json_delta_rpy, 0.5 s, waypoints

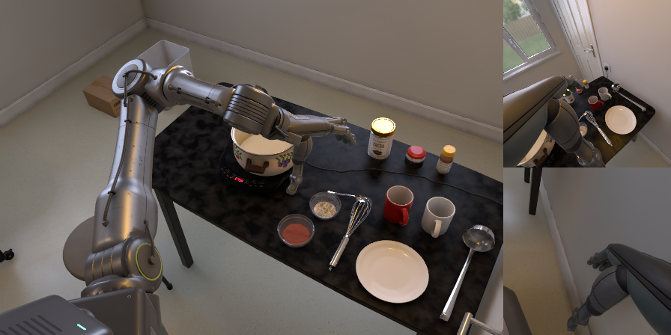R 345 -193 319, 0 0 -100, 100 0 0, 114, tips 18 -13 147, 25 124 148, 5 125 149, -15 125 145, -33 123 122. L 500 446 1195, 19 -21 -96, -86 -51 -6, 114, tips 18 35 133, 25 -147 132, 5 -150 131, -15 -148 129, -35 -143 106. Camera 293 -176 1911, 6 68 -73, 98 -17 -8

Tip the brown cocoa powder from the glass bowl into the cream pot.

{"right": {"position": {"x": -0.3, "y": -0.1, "z": -0.1}, "rotation": {"roll": 0.1, "pitch": 0.0, "yaw": 0.0}}, "left": {"position": {"x": 40.1, "y": 41.4, "z": -119.3}, "rotation": {"roll": -9.3, "pitch": -5.4, "yaw": 17.1}, "thumb": {"thumb_x": 1.0, "thumb_y": -10.6, "thumb_z": 5.8}, "index": {"index_x": -0.1, "index_y": 7.5, "index_z": 4.2}, "middle": {"middle_x": 0.0, "middle_y": 5.7, "middle_z": 2.3}, "ring": {"ring_x": 0.1, "ring_y": 3.3, "ring_z": 3.4}, "little": {"little_x": 1.5, "little_y": 2.0, "little_z": 2.1}}}
